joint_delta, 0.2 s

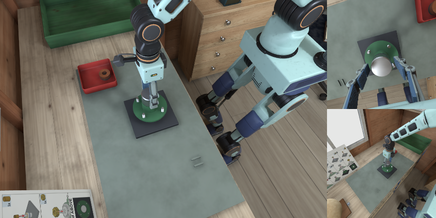R joints -3 32 -2 102 2 45 0, 528 11 145, 1 0 -100, 0 -100 0, 74. Torso joints 364. Base. Camera 651 424 748, -21 -48 -85, -93 35 3

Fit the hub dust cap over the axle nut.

R500488500497499515501500 B500500500
